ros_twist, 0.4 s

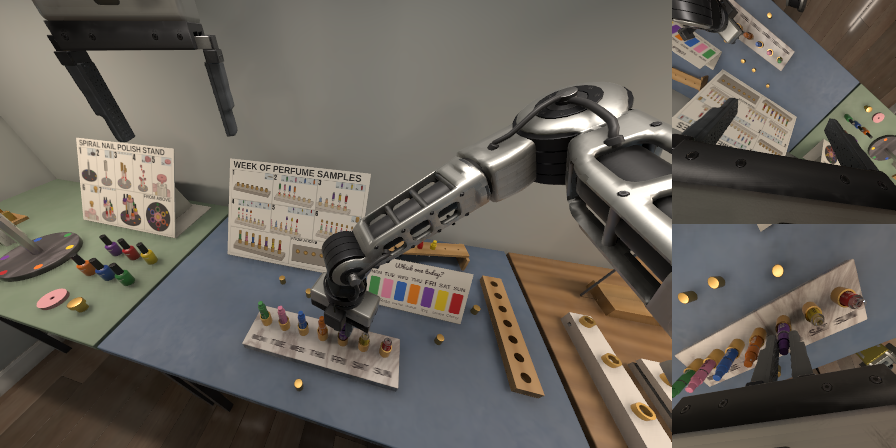R 332 -62 94, 0 0 -100, -61 -79 0, 15. L 431 130 462, 0 0 -100, 0 100 0, 110. Base. Camera 124 -13 546, 76 -12 -64, -16 -99 0

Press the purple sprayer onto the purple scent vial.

right_twist: {linear: {x: 0.001, y: -0.001, z: -0.026}, angular: {x: 0.00, y: 0.00, z: 0.00}}
right_gripper: {position: 0.000}
left_twist: {linear: {x: 0.000, y: 0.000, z: 0.000}, angular: {x: 0.00, y: 0.00, z: 0.00}}
left_gripper: {position: 0.110}
cmd_vel: {linear: {x: 0.000, y: 0.000}, angular: {z: 0.000}}
